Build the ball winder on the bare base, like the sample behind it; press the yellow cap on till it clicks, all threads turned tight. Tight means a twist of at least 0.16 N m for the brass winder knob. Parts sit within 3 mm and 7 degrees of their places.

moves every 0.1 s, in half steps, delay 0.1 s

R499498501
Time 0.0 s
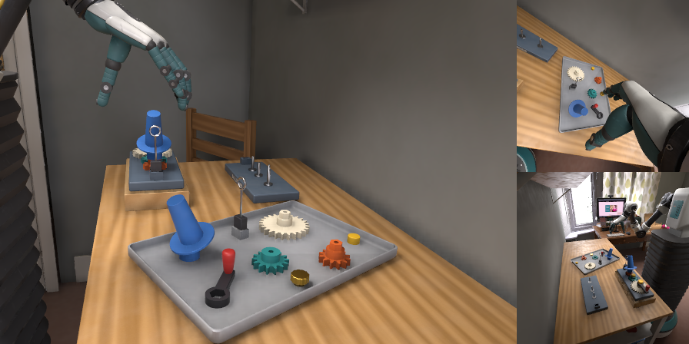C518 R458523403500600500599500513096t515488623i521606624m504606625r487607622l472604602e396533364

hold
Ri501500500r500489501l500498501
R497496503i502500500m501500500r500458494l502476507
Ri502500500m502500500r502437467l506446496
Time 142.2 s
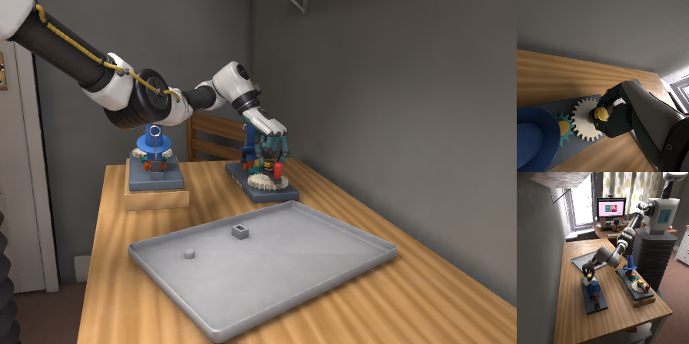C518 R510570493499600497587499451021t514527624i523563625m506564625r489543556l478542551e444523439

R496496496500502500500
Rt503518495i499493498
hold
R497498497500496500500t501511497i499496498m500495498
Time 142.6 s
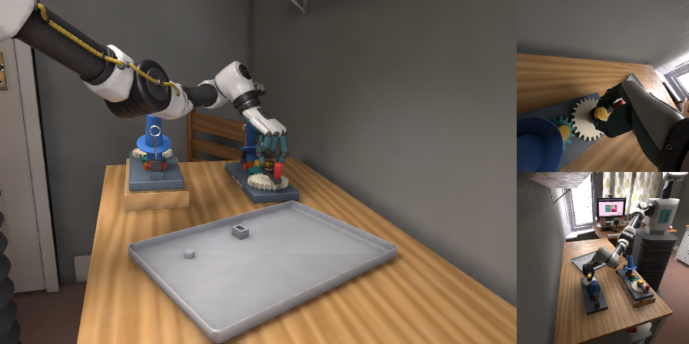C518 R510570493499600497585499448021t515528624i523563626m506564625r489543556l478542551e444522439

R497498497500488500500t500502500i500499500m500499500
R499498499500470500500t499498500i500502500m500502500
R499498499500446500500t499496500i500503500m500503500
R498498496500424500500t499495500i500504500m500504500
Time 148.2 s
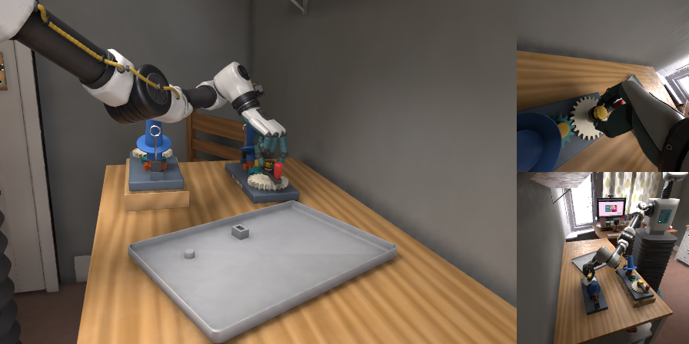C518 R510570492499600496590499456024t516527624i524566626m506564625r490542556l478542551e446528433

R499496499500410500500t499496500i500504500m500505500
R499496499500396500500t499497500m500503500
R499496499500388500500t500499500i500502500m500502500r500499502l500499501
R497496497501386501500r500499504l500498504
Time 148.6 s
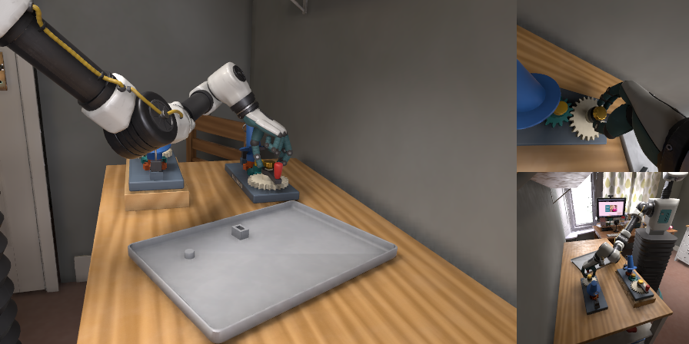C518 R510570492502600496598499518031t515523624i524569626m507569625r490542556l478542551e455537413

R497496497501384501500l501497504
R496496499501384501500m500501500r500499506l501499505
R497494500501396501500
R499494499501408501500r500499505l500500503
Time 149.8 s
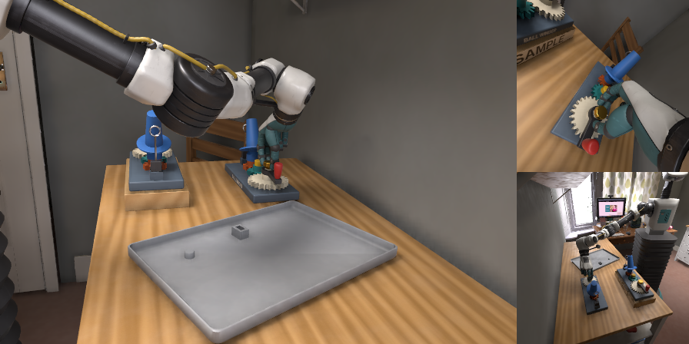C518 R510570492503600503460499592032t515523624i524570626m507570625r490540566l478539559e474519405

hold
hold
hold
Rt500512500i500488500m500489500
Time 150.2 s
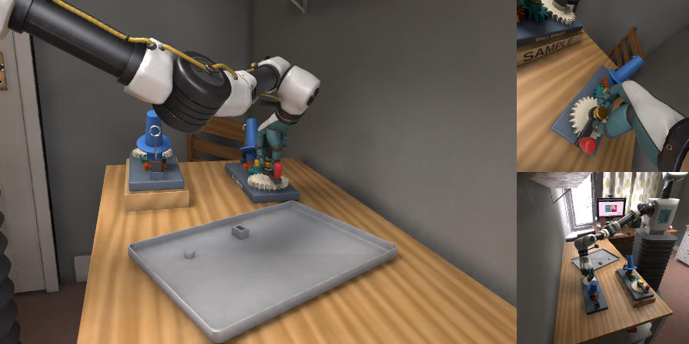C518 R510570492503600502457499590032t515523624i524570626m507570625r490540566l478539559e474519406

hold
Rt500507500i499496499m500493500
Rt501506498i498497498m499499498r500500499
Rt502513495i498494497m499497497r500500497l501500498
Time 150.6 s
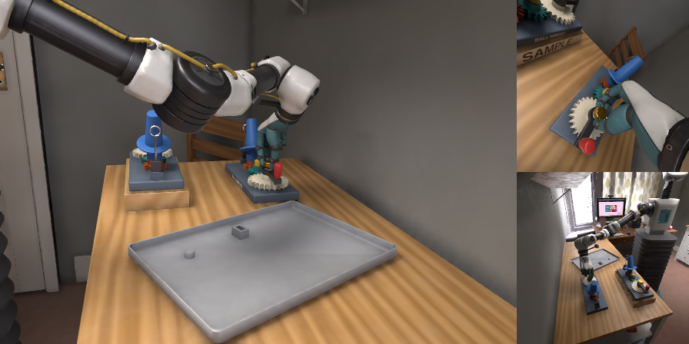C518 R510570492503600502457499590023t515527626i524565626m507565626r490540566l478539559e474519406

Rt502518494i499491497m499494496
R497496497500510500500t502516495i499490497m500493497r500500497l501500497
R497494497500528500500t502516495i498489497m500492497r500500497
R497494497499548499500r500500497l500500498
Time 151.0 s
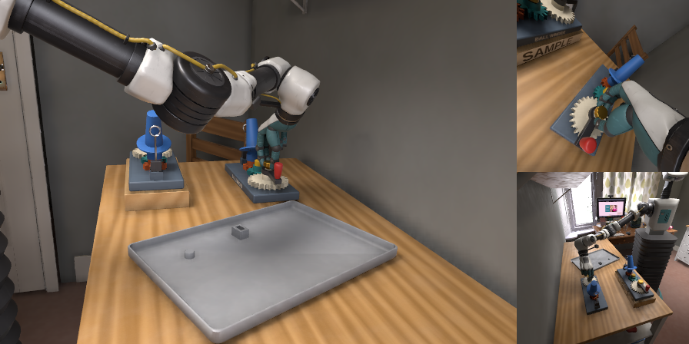C518 R510570492503600502461499592022t514529624i524566625m506566625r490540563l479540557e475519403

R497494497500564497500r500500497l500500498
R497494497501574499500
R497494497503578500500r500500497l500501498
R497494497501580501500
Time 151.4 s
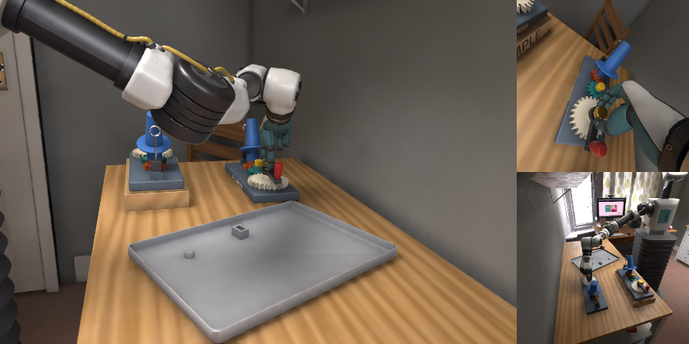C518 R510570492504600500505500600022t514530624i524566626m506566625r491540560l479540554e476522393

R497494497500582500500r499501498l500501498
R497494497500592500500
R499494499500602500500
R499494499500608500500r500501499l500501499
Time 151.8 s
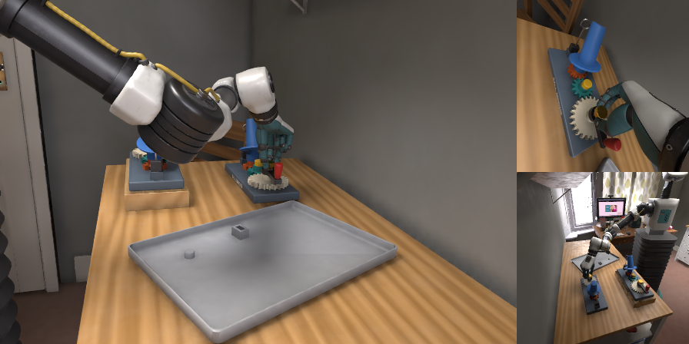C518 R510570492503600499560499580021t515530624i524566626m506566625r490541557l478541552e467532398

R499494499499610499500
R499494499499608499500
R499494499499606499500t501516495m500493498r500502499
R497494497499602499500
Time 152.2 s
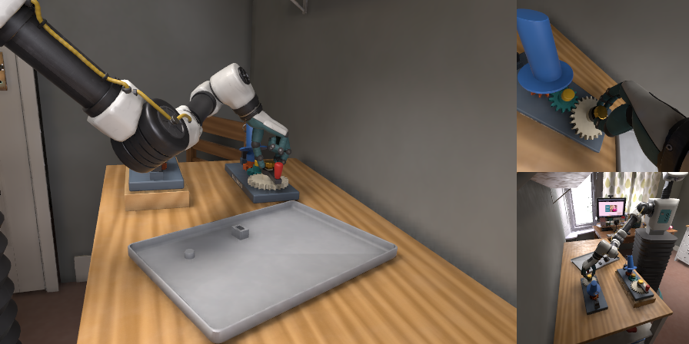C518 R510570492501600497598500518021t515529624i524566626m506565625r490541556l478542551e452537418

R497494497499596499500
R498494496499580499500
R498494496499564499500
R497494494499540499500
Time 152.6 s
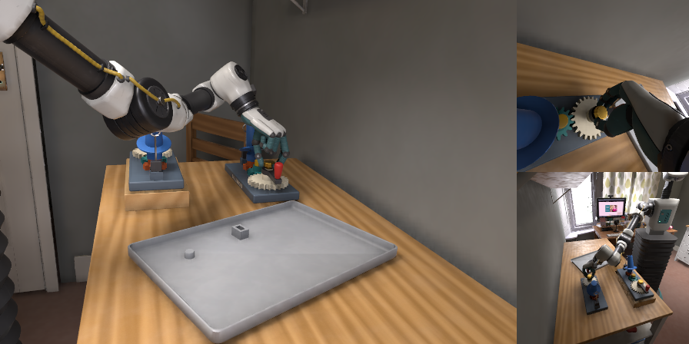C518 R510570493499600496590499457021t515529624i524566626m507565625r490543556l478542551e445525437

hold
hold
hold
R497494494500490500500t501507498i499495499m500497499
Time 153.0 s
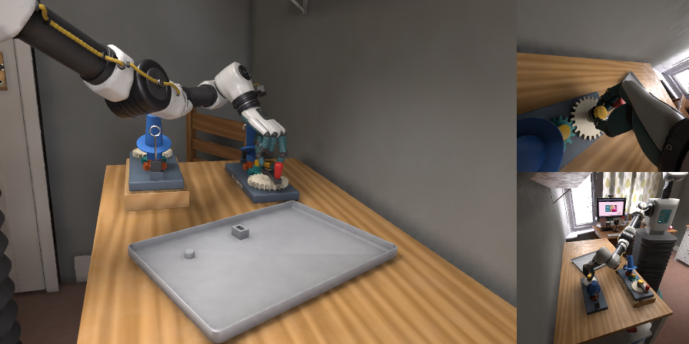C518 R510570493499600496584498446021t515529624i524566626m507565625r490543556l478542551e444522439

R498496496501476501500t500499500i500501500m500501500
R498496496501454501500t499498500i500502500m500502500
R498496496501432501500t499496500i500504500m500504500
R498496496500410500500
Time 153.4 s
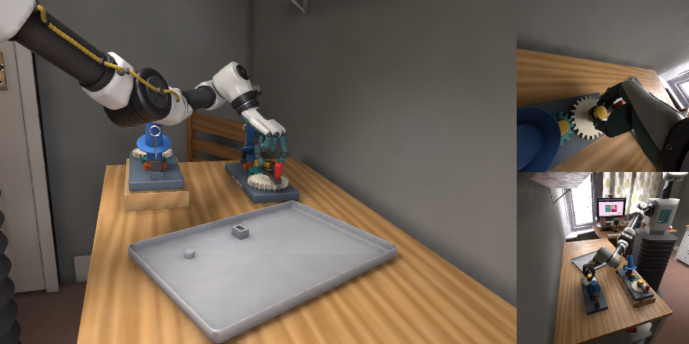C518 R510570492500600496594499465026t515527624i524569626m507567625r490543556l478542551e446531430

R498496496500396500500
R500496497501388499500m500501500r500498504l501498502
R499496499501386501500t500499500r500499504l500499502
R497496497501384501500r500498507l500498505
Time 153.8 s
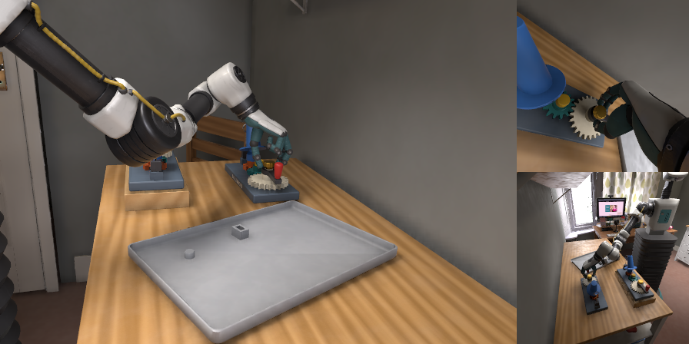C518 R510570492503600496594499535031t515525624i524571626m507570625r490542558l479541552e459537407

R496494499501386501500l500500504
R497494497501394501500r500500503l500500502
R499494499501406501500r500500502l500500502
R499494499501414501500r500500502
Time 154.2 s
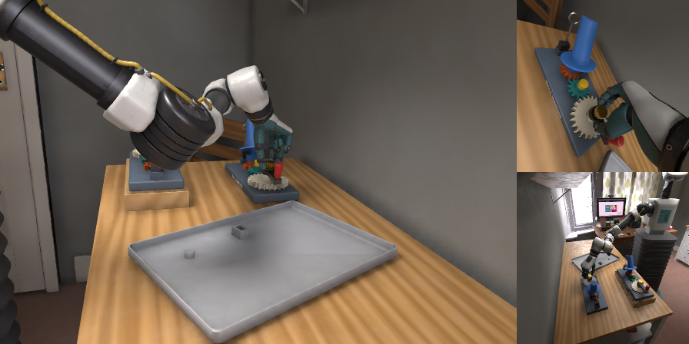C518 R510570492504600498544500590032t515524624i524571626m507570625r490541563l478540556e473526393

R500494500501420501500
R501494499501422501500r500500501l501500501
R501496499501426501500l501500501
R499494499501434501500
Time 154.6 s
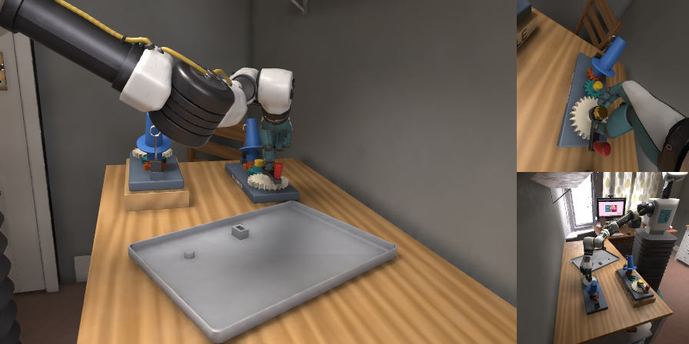C518 R510570492504600501490500599032t515524624i524571626m507570625r490541565l478540558e476520397

R496494499500450500500l500499501
R496496499500472500500
hold
hold
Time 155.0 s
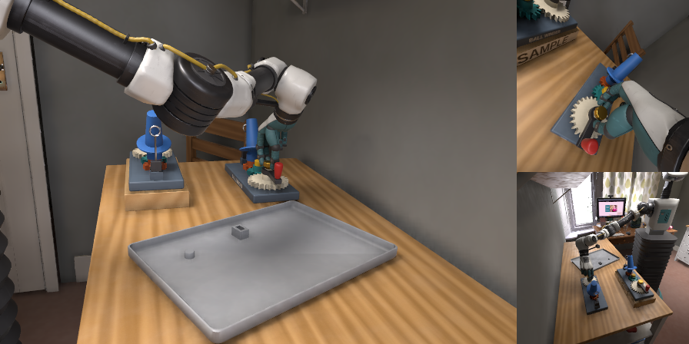C518 R510570492503600502461499592032t515524624i524571626m507570625r490540566l479539559e475519404

hold
Rt500507500i500489499m500492500
Rt500511500i500487499m500488500
Rt500510500i499493499m500495500
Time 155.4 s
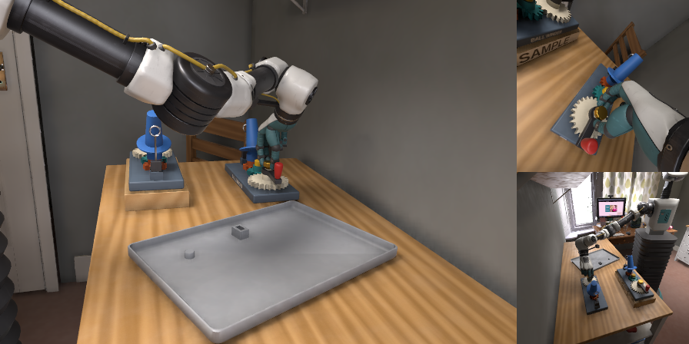C518 R510570492503600502461499592023t515527625i525565626m507566626r490540566l478539559e475519404

Rt501503499i499499499m499498498
Rt502510496i498496498m499496497r500500498l501501498
Rt502516494i498492497m499492496r500500497
R497496497501506499500t501514496m500492497l501500497
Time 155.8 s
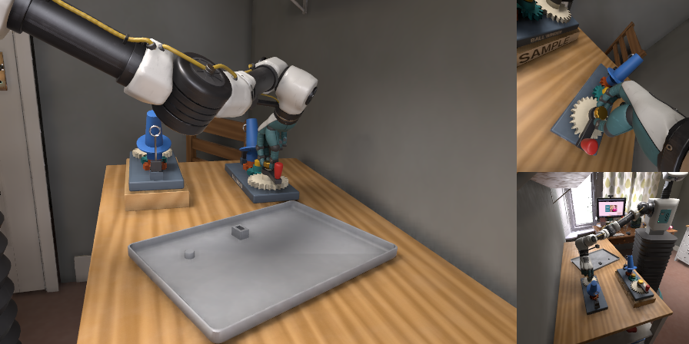C518 R510570492503600502462499592022t515529624i524565625m506566625r490541564l479540558e475519404

R497494497501526499500t501509498i499494498m500495498r500500497l500500498
R498494496500546500500r500500497l500500498
R498494496500564500500r500500497l500500498
R497494497500572500500t501510497m500494498r500500497l501501498
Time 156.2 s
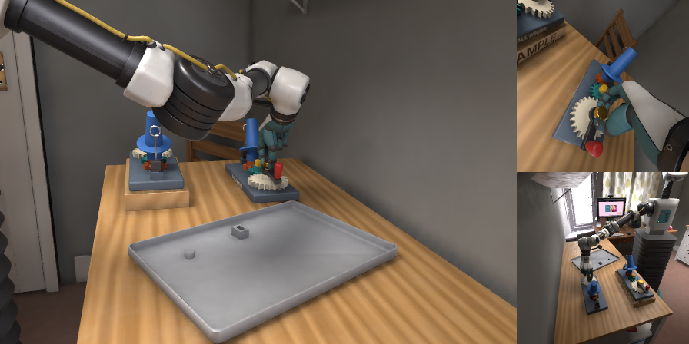C518 R510570492503600501488499599022t515529624i524565625m506567625r490540560l479540555e476520396

R496494499501578499500t501512496i498492498m500492497l500501498
R497494500501582499500t501513496i498491498m500491497r500501497l500501498
R497494500500586500500l500500498
R499494499500592500500l500501498
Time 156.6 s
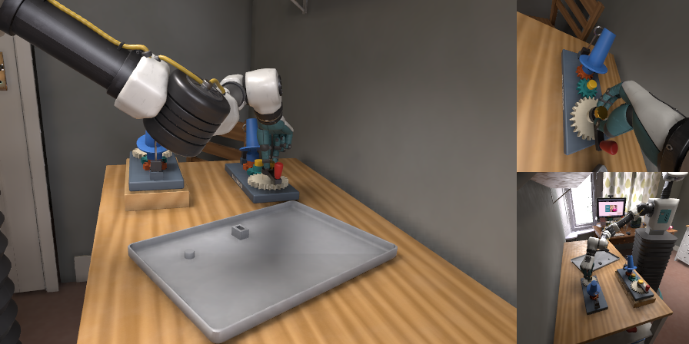C518 R510570492503600499542499591022t515529624i524565625m506567625r490541557l479541552e473527394

R499494499500604500500m500492497r499501499
R499494499499616499500
R500494500499624499500
R499494499499620499500r500501499
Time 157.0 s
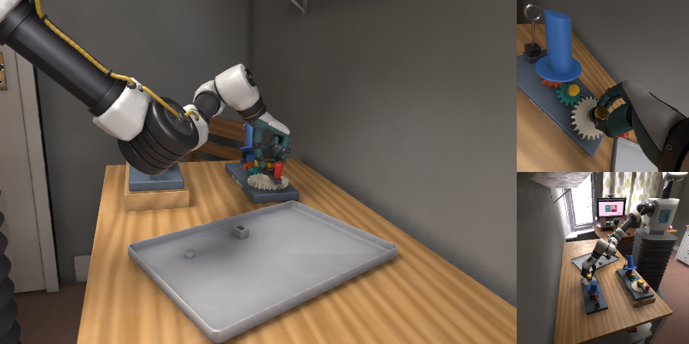C518 R510570493501600498593500536022t515529624i524565626m506566625r490542556l478542551e457537410

R499494499499608499500
R500494497499598499500
R498494496499586499500
R498494496499570499500
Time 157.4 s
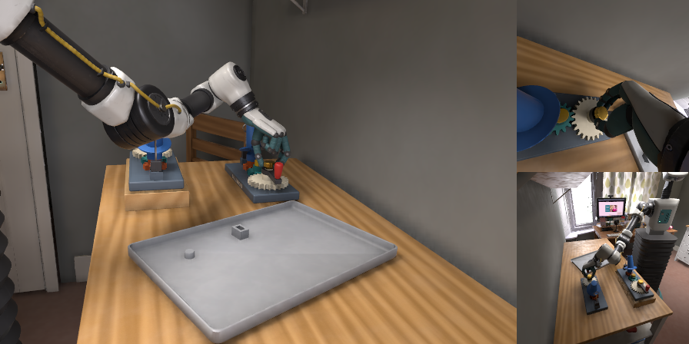C518 R510570493500600497595499468022t515529624i524565626m506566625r490543556l478542551e446530432

R498494496499548499500
R498494496500522500500
hold
hold
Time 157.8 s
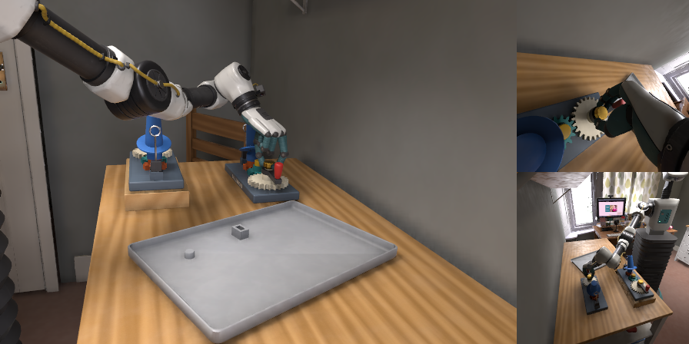C518 R510570493499600496585499448022t515529624i524565626m506566625r490543556l478542551e444523439

R497494497500490500500t500510497i499494498m500494498
R497494497500476500500t500503499i500498499m500498499
R497494497501454501500t500499500i500501500m500501500
R498494496501432501500t499497500i500503500m500503500
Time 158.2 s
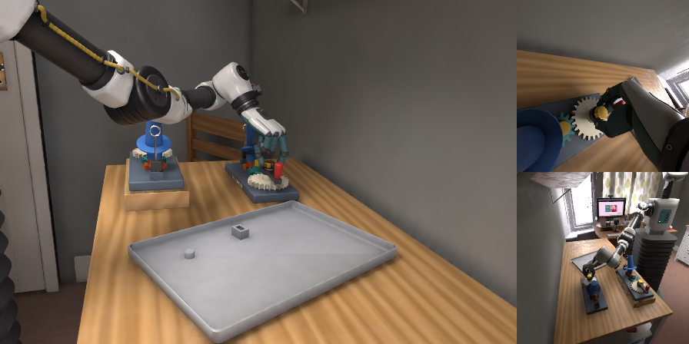C518 R510570493500600496592499461024t515528624i524566626m506568625r490543556l478542551e445528434

R498496496500410500500t499496500m500503500
R498498496500396500500i500502500m500502500
R498498496500388500500i500503500r500499502l500499501
R498496496501386501500r500499504l500499504
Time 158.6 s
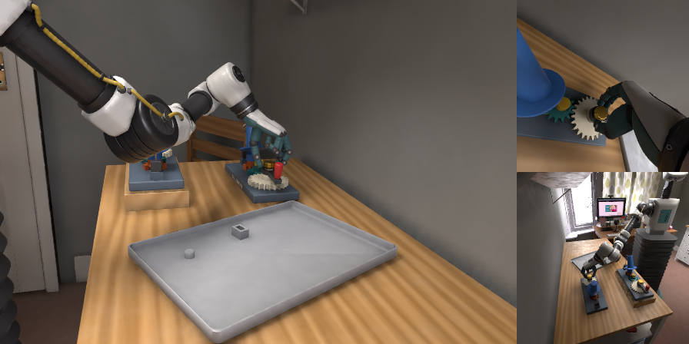C518 R510570493502600496596499528031t514525624i524569626m506571625r490542556l478541551e455538413

R498496496501384501500t501499501i500501500r500497504l500499503
R497494497501386501500r500499506l501499505
R497494497501396501500l500500503
R500494497501410501500r500500504l500500503
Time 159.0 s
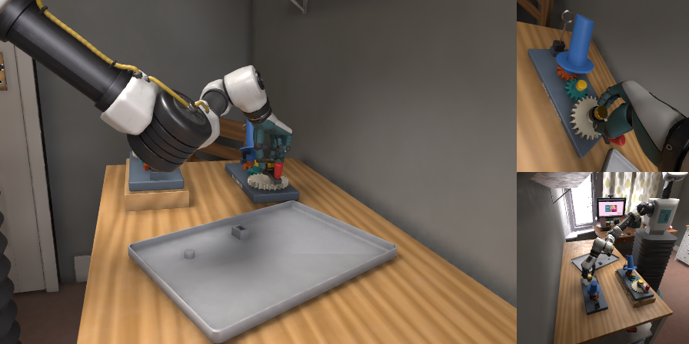C518 R509570492504600498549499587032t515524625i524571626m506571625r490540563l478540557e471529395

R501494499501416501500
R501494499501420501500r500500502
R501494499501424501500l501500501
R503496497500428500500
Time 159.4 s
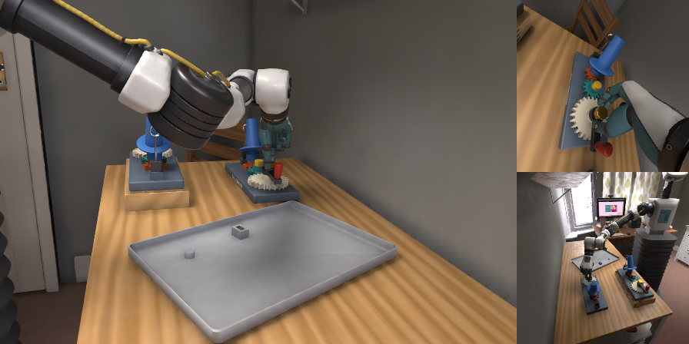C518 R510570492504600500496500600032t515524625i524570626m506571625r490540565l478540558e476521395

R501494499500436500500
R497494500501452501500l500499501
R496496499501474501500
hold
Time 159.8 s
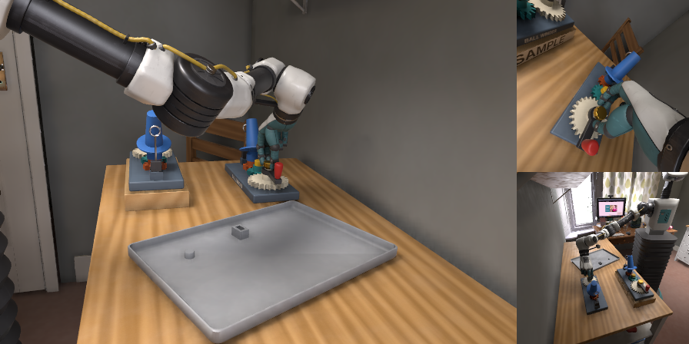C518 R510570493503600502463499593032t515524625i524570626m506571625r490540566l479539559e475519404

hold
hold
Rt500510500i500490500m500490500
Rt500512500i500487500m500488500
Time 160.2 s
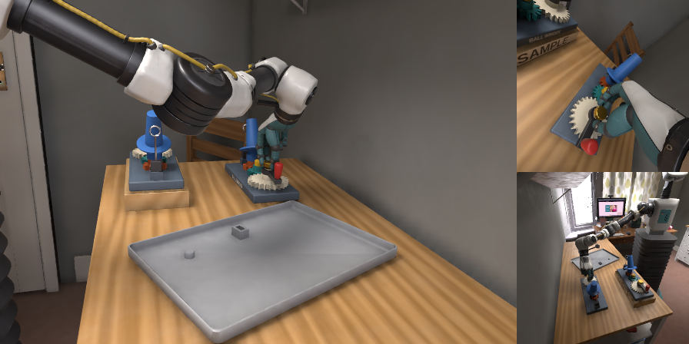C518 R510570492503600502463499593028t515526625i524568626m506568626r490540566l479539559e475519404

Rt500503499i499498499m500499499
Rt501507497i498499498m500499497r500500499l500500499
Rt501515495i498496498m500496497r500500497l501500497
Rt501517495i499493498m500492497
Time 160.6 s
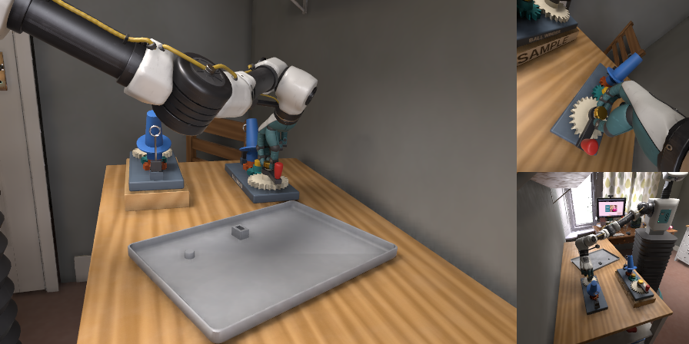C518 R510570492503600502463499593023t515529624i524566625m506567625r490540565l479539558e475519404

R499494499501508499500t501511497i499494498m500494498r500500497l501501497
R499494499500528497500t501510497m500495498r500500497
R497494497499548499500i499495499r500500497l500500498
R497494497500564500500r500500497l500500498
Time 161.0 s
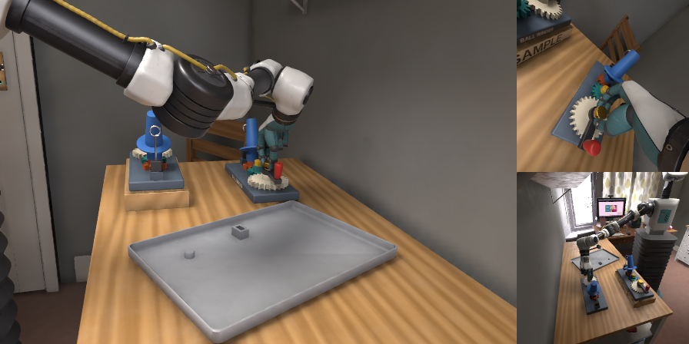C518 R510570492504600501479500598022t515529624i524566625m506567625r490540561l479540555e476520399

R499494499503572500500
R497494497501578499500r500501497l500501498
R496494499500582500500
R497494500500586500500
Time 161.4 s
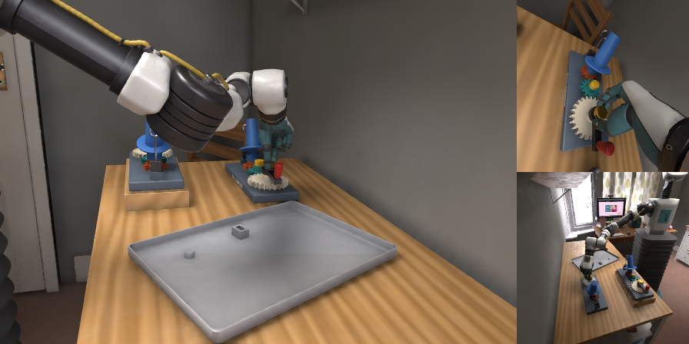C518 R510570492504600500530499595023t515529624i524566625m506567625r490541558l479541552e474525393

R499494499500594500500i499494498m500494498r499501499l500501499
R499494499500606500500t501512497i499493498m500493498
R500494500500618500500r500501499l500501499
R500494500499622499500t500513496r500501499
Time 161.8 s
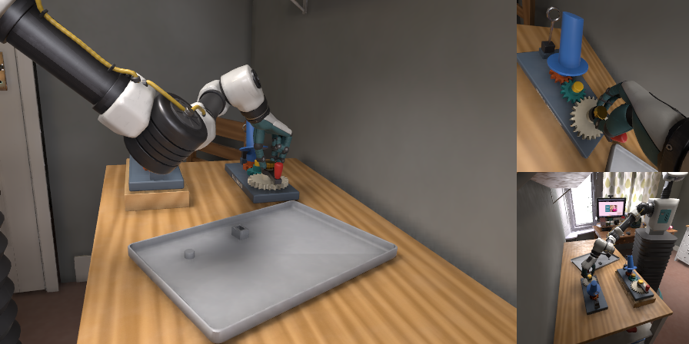C518 R510570492502600498586500552022t515529624i524566625m506566625r490542557l478542551e461536405

R499494499499618499500t501515496i498493498r500502499
R500494497497610497500
R500494497499598499500
R498494496499582499500
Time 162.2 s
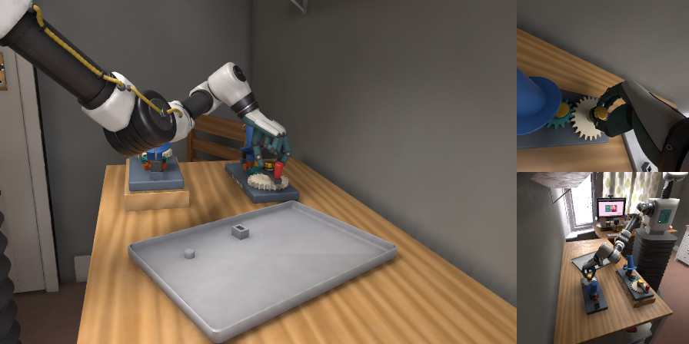C518 R510570493500600497597500478022t515529624i524565625m506566625r490543556l478542551e447532428

R498494496499568499500
R498494496499544499500
hold
hold
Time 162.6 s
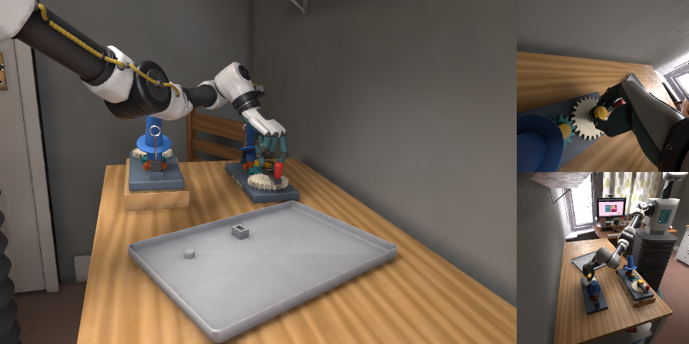C518 R510570493499600496585499447022t515529624i524566625m506566625r490543556l478542551e444522439

hold
R497494494500490500500t501510498i499495499m500496499
R498494496500478500500t500502500i500499500m500499500
R498494496500456500500t500498500i500501500m500501500
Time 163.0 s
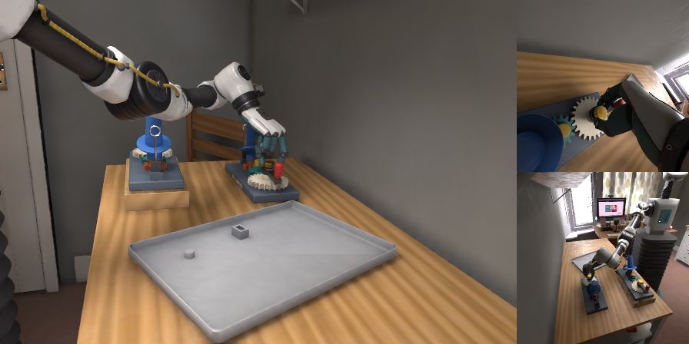C518 R510570493499600496588499453023t516528624i524566625m506566625r490543556l478542551e444525437

R498494496500434500500t499497500i500503500m500504500
R498496496501412501500i500504500
R498496496501396501500t499499500i500502500m500502500
R498496496500388500500
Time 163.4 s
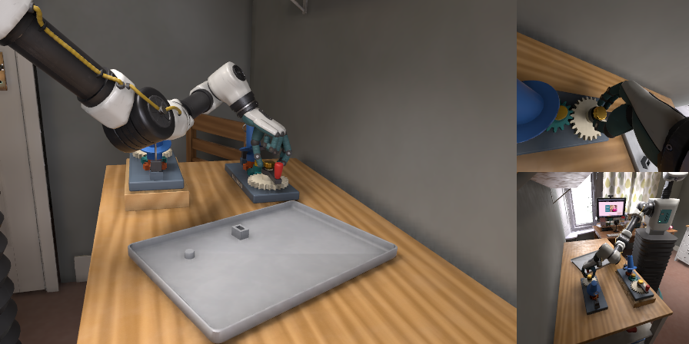C518 R510570492501600496600499506030t515525625i524570625m506570625r490543556l478542551e451536419

R497496497500386500500
R496496499501388501500t500499500r500499501l500499501
R496496499501388501500
R496496499501396501500r500498503l501498502
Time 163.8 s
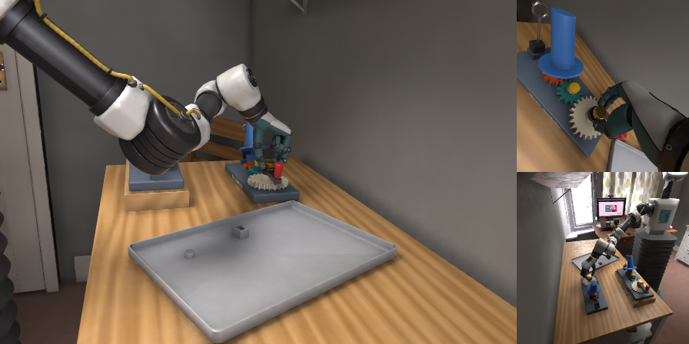C518 R510570492504600497567500574030t515525625i524569625m506570625r490542557l478541552e467533398

R499494499501402501500t500499500i500501500r500498506l501498503
R499494499501412501500l501498503
R500494500501418501500r500500504l501499502
R499496499501424501500r500500502l500500502
